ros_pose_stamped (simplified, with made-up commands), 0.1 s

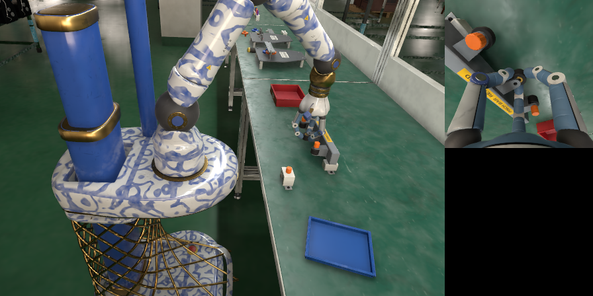R 454 160 853, -1 2 -100, -54 84 2, 19, tips 0 -17 146, 16 9 145, -15 9 146. Base. Camera 178 -663 1362, 0 82 -57, 100 3 4
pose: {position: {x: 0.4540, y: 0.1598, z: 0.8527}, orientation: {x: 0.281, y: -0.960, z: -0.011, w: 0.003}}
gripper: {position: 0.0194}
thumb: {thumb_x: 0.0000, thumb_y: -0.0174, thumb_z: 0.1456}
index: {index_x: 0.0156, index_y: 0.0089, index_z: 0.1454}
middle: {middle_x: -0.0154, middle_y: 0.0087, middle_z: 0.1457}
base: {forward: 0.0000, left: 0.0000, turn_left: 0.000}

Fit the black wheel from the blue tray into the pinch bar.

pose: {position: {x: 0.4575, y: 0.1608, z: 0.8525}, orientation: {x: 0.281, y: -0.960, z: -0.008, w: -0.004}}
gripper: {position: 0.0198}
thumb: {thumb_x: 0.0000, thumb_y: -0.0184, thumb_z: 0.1456}
index: {index_x: 0.0167, index_y: 0.0088, index_z: 0.1455}
middle: {middle_x: -0.0159, middle_y: 0.0098, middle_z: 0.1457}
